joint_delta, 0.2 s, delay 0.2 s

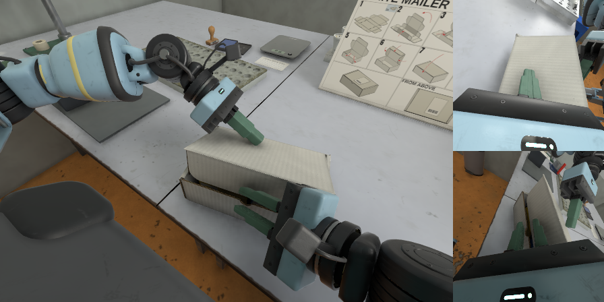R joints 122 28 -95 135 -148 37 9, 377 104 849, 20 88 -42, 73 15 67, 19. L joints 115 64 -76 115 -57 50 -35, 499 151 866, 10 -82 -56, -97 -21 13, 0. Torso joints 246. Base. Head 33 48. Camera 228 43 1144, 56 37 -74, 55 -84 0

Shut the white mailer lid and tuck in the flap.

R529504518537547554526501 L479540478599396429520500 B500500500
